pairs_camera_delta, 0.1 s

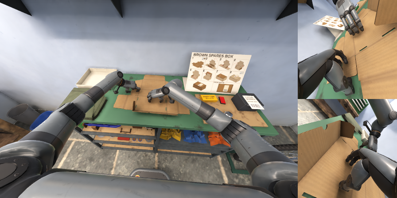R 50 15 758, 1 49 87, -99 -15 9, 64, tips 15 7 123, 27 88 124, 6 86 125, -16 87 121. L -130 -64 844, 8 44 89, -97 24 -4, 28, tips 17 -16 108, 27 -77 109, 6 -44 75, -13 -40 67. Base. Head 4 50. Camera 608, 0 -64 -76

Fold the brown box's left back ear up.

R: position x=+4 y=+17 z=+14 rotation rx=-1.4 ry=+0.8 rz=-1.4 grip=-2 thumb thumb_x=+2 thumb_y=+1 thumb_z=+0 index index_x=+0 index_y=-3 index_z=+1 middle middle_x=+0 middle_y=+0 middle_z=+0 ring ring_x=+0 ring_y=+0 ring_z=+0 | L: position x=+8 y=+1 z=+2 rotation rx=-0.4 ry=+0.4 rz=-0.3 grip=+1 thumb thumb_x=+1 thumb_y=+0 thumb_z=+0 index index_x=+0 index_y=-1 index_z=+0 middle middle_x=+0 middle_y=+0 middle_z=+0 ring ring_x=+0 ring_y=+0 ring_z=+0 | base forward=+0 left=+0 turn_left=+0.0
